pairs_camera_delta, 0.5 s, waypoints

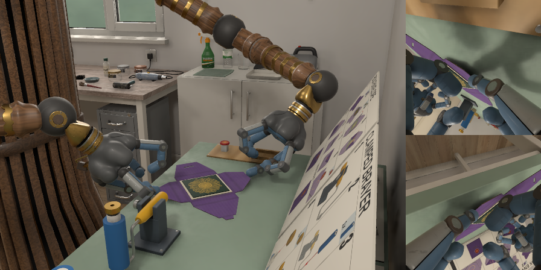R -116 127 965, 67 59 46, 67 -74 -2, 16, tips 0 -1 179, 34 0 133, 0 34 132, -34 0 132. L 125 91 1043, -64 77 3, 69 55 46, 16, tips 0 1 179, 34 0 132, 0 -34 132, -34 0 132. Base. Camera 475, -2 -94 -35

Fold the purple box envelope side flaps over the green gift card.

R: position x=+4 y=-5 z=+0 rotation rx=+0.1 ry=+0.0 rz=-0.2 grip=-3 thumb thumb_x=+0 thumb_y=+5 thumb_z=-3 index index_x=+0 index_y=+0 index_z=+0 middle middle_x=+1 middle_y=+0 middle_z=+1 ring ring_x=+0 ring_y=+0 ring_z=+0 | L: position x=-4 y=-3 z=-3 rotation rx=-0.1 ry=+0.0 rz=+0.2 grip=-4 thumb thumb_x=+0 thumb_y=-5 thumb_z=-2 index index_x=+0 index_y=+0 index_z=+0 middle middle_x=+0 middle_y=+0 middle_z=+0 ring ring_x=+0 ring_y=+0 ring_z=+0 | base forward=+0 left=+0 turn_left=+0.0
